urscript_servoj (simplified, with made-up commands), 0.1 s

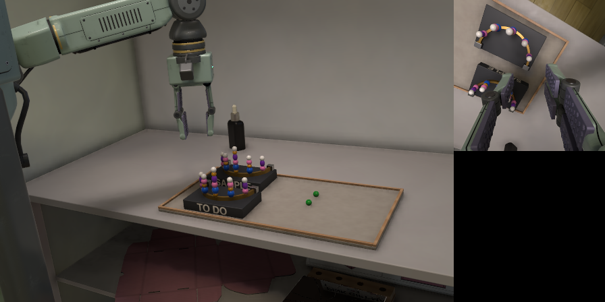R joints -41 101 80 93 78 100 112, 749 -60 167, 0 0 -100, -25 97 0, 40. Torso joints 483. Base. Camera -147 -409 431, 90 29 -32, 28 -96 -8
servoj([-0.7180, 1.7652, 1.3929, 1.6268, 1.3636, 1.7380, 1.9464])
rq_move(169)
set_torso([0.483])
set_base([0.000, 0.000, 0.0000])

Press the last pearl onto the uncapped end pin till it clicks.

halt
